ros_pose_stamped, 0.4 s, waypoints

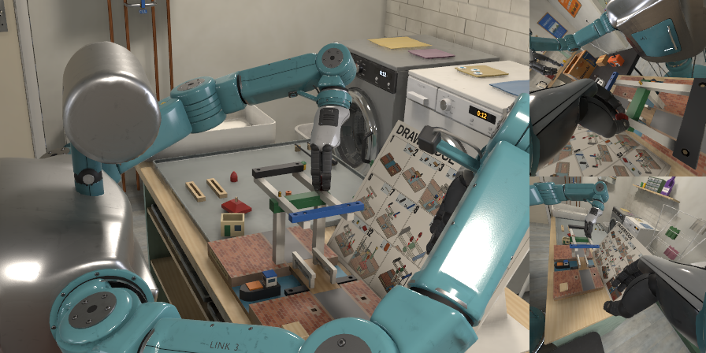R 508 -276 292, -27 27 -93, 71 71 0, 32, tips 15 23 124, 21 70 125, 4 70 125. L 557 144 187, 0 -1 -100, 50 87 -1, 12, tips 15 -33 124, 21 -60 125, 4 -59 125. Base. Camera 45 -857 673, 34 85 -39, 93 -37 1
right_pose: {position: {x: 0.5079, y: -0.2756, z: 0.2918}, orientation: {x: -0.375, y: -0.907, z: -0.074, w: 0.177}}
right_gripper: {position: 0.0319}
right_thumb: {thumb_x: 0.0153, thumb_y: 0.0233, thumb_z: 0.1244}
right_index: {index_x: 0.0209, index_y: 0.0705, index_z: 0.1252}
right_middle: {middle_x: 0.0043, middle_y: 0.0700, middle_z: 0.1253}
left_pose: {position: {x: 0.5573, y: 0.1439, z: 0.1868}, orientation: {x: 0.257, y: 0.966, z: -0.006, w: 0.001}}
left_gripper: {position: 0.0117}
left_thumb: {thumb_x: 0.0155, thumb_y: -0.0331, thumb_z: 0.1238}
left_index: {index_x: 0.0208, index_y: -0.0604, index_z: 0.1247}
left_middle: {middle_x: 0.0039, middle_y: -0.0593, middle_z: 0.1252}
base: {forward: 0.0000, left: 0.0000, turn_left: 0.000}

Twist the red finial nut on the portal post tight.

right_pose: {position: {x: 0.5074, y: -0.2755, z: 0.2920}, orientation: {x: -0.375, y: -0.907, z: -0.075, w: 0.177}}
right_thumb: {thumb_x: 0.0154, thumb_y: 0.0238, thumb_z: 0.1244}
right_index: {index_x: 0.0209, index_y: 0.0698, index_z: 0.1251}
right_middle: {middle_x: 0.0044, middle_y: 0.0699, middle_z: 0.1253}
left_pose: {position: {x: 0.5573, y: 0.1442, z: 0.1877}, orientation: {x: 0.285, y: 0.959, z: 0.002, w: 0.000}}
left_gripper: {position: 0.0169}
left_thumb: {thumb_x: 0.0156, thumb_y: -0.0297, thumb_z: 0.1243}
left_index: {index_x: 0.0210, index_y: -0.0633, index_z: 0.1251}
left_middle: {middle_x: 0.0038, middle_y: -0.0616, middle_z: 0.1255}
